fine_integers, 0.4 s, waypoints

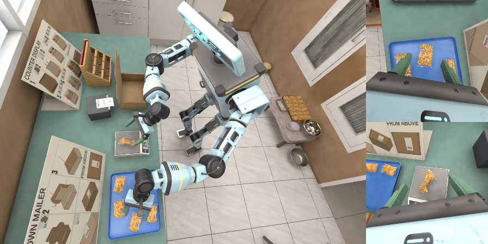R 621 131 119, 71 5 -70, 8 -100 1, 104. L 706 491 78, 33 47 -82, 82 -58 0, 75. Base. Camera 674 515 987, -34 -37 -87, -90 40 18
62107,13074,11899,-28752,-1165,-12139,10400,70590,49054,7846,-24500,-12716,-7651,7490,0,0,0

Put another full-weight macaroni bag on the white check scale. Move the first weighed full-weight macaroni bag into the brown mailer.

63709,13624,10004,-28747,-1183,-12120,10400,71576,50598,6023,-24502,-12715,-7653,7190,-3,21,0
